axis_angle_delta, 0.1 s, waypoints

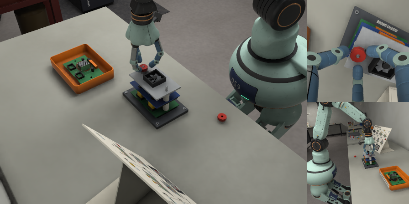R 405 -73 125, 1 0 -100, -3 100 0, 32, tips 0 -24 147, 21 12 147, -21 12 147. Base. Camera 751 629 732, -34 -63 -70, -88 48 0

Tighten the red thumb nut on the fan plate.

position: 0.0 0.0 0.0; rotation: -0.01 0.00 1.00 39.1; gripper: 3.1; thumb: 0.0 0.0 0.0; index: -0.1 0.0 0.0; middle: 0.0 -0.1 0.0
base: -0.1 0.0 0.0
